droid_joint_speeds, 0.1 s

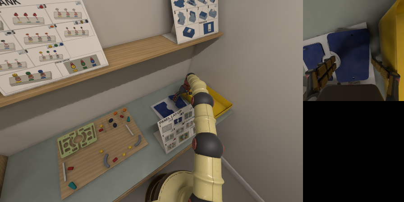R joints -1 68 7 40 10 73 -37, 826 66 38, -13 17 -98, 55 -81 -21, 118. Torso joints 258. Base. Camera 57 208 904, 62 12 -77, 19 -98 0

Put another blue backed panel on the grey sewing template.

[0.00, 0.01, 0.01, 0.00, 0.00, -0.02, 0.00, 0.11, 0.000, 0.000, 0.000, 0.00]
